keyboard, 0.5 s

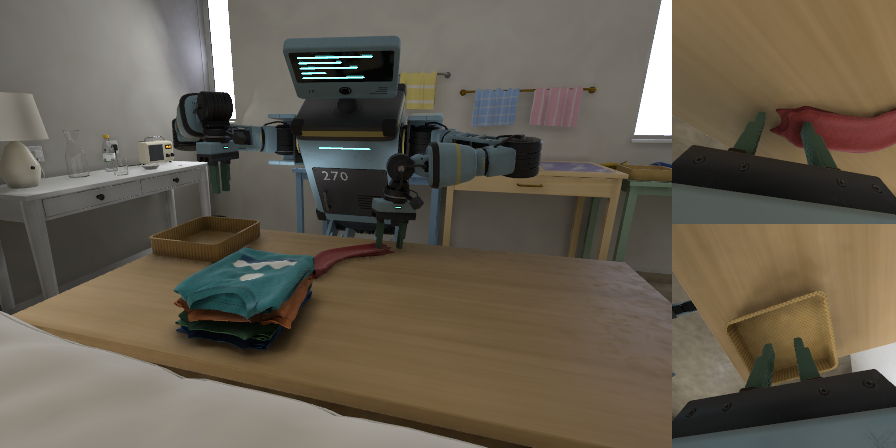R -306 180 1001, -1 100 0, -39 0 -92, 28. L 144 331 980, -10 99 -2, -96 -10 -27, 50. Base. Camera 354, 0 27 96, 100 0 0

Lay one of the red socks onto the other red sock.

L> a4 f3 s1 l1
